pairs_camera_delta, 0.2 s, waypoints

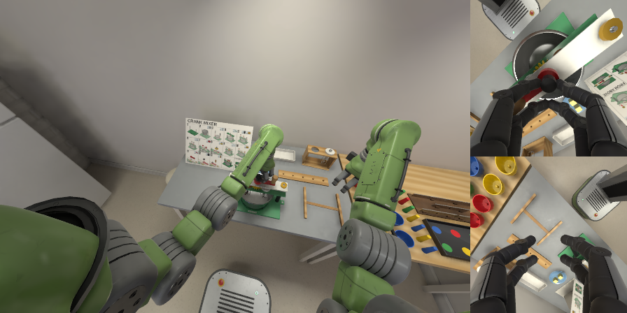R 428 105 614, 0 66 75, -85 39 -34, 39, tips 18 -28 147, 18 27 147, -18 27 147, -18 -27 147. L 125 91 755, -1 66 75, -59 -61 53, 19, tips 18 17 147, 18 -19 147, -18 -5 142, -18 6 143. Base. Camera 835, 0 -66 -75

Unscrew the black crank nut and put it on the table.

R: position x=+0 y=+0 z=+0 grip=+1 thumb thumb_x=+0 thumb_y=+0 thumb_z=+0 index index_x=+0 index_y=+1 index_z=+0 middle middle_x=+0 middle_y=+1 middle_z=+0 ring ring_x=+0 ring_y=-1 ring_z=+0 | L: position x=-6 y=-4 z=+3 rotation rx=-0.1 ry=-17.4 rz=-20.6 grip=-14 thumb thumb_x=+0 thumb_y=-17 thumb_z=-7 index index_x=+0 index_y=+24 index_z=-11 middle middle_x=+0 middle_y=+12 middle_z=-6 ring ring_x=+0 ring_y=-12 ring_z=-6
